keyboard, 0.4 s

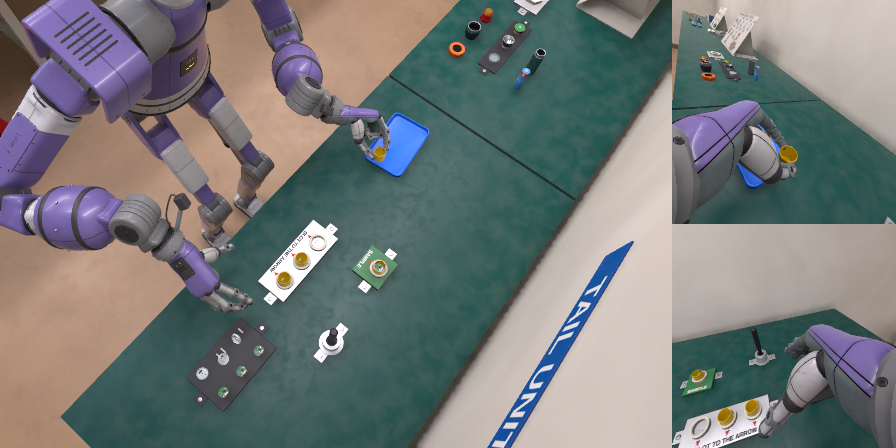R -149 955 274, 58 79 21, 34 0 -94, 96, tips 15 -12 123, 21 106 124, 4 106 125, -13 107 122. L 151 1037 611, 44 64 -62, -82 0 -58, 12, tips 15 -29 124, 15 -67 125, 7 -45 63, -10 -43 56. Base. Camera 1128, 4 93 37, 100 -5 0

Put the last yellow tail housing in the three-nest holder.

L> a30 r3 s45 e28 x12
